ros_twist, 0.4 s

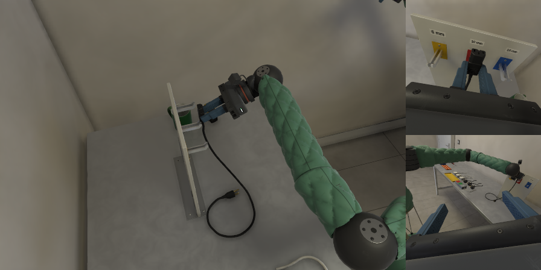R 565 -86 433, -17 97 -17, 88 23 41, 110. L 869 573 335, 59 72 -36, 78 -63 0, 23. Camera 348 1122 1079, 47 -48 -74, -78 -61 -10

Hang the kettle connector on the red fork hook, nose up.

right_twist: {linear: {x: -0.001, y: 0.000, z: 0.000}, angular: {x: 0.00, y: 0.00, z: 0.00}}
right_gripper: {position: 0.110}
left_twist: {linear: {x: 0.044, y: 0.055, z: -0.008}, angular: {x: 0.00, y: 0.00, z: 0.00}}
left_gripper: {position: 0.000}
